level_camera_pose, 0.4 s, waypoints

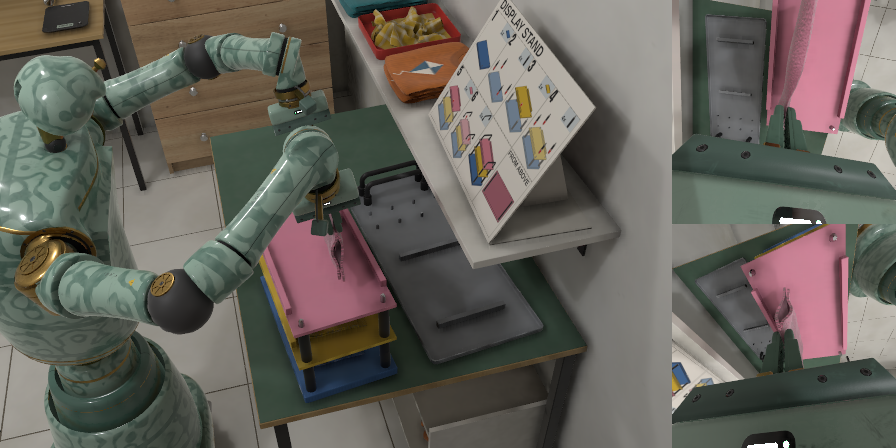R -62 854 933, 10 96 27, -97 16 -19, 4. L -102 853 1135, 20 96 -22, -97 16 -20, 4. Base. Camera 1237, -5 67 74, 100 7 0
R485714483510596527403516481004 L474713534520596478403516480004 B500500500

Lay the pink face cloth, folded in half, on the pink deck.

R488716484505596526403511478000 L476715534516596478403511477000
